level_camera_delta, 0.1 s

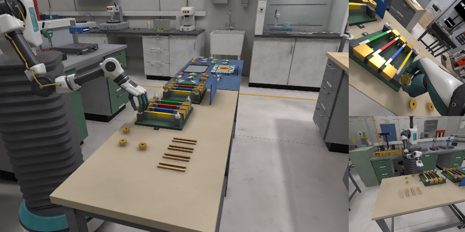R -170 450 1041, 0 100 0, 98 0 -18, 21, tips 12 30 124, 23 67 125, 4 66 125, -12 61 121, -27 63 110. Base. Camera 1381, -1 43 90, 100 1 0

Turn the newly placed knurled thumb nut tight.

R500500499499503500486t510529488i497482494m500491496r500500500l500500500 B500500500
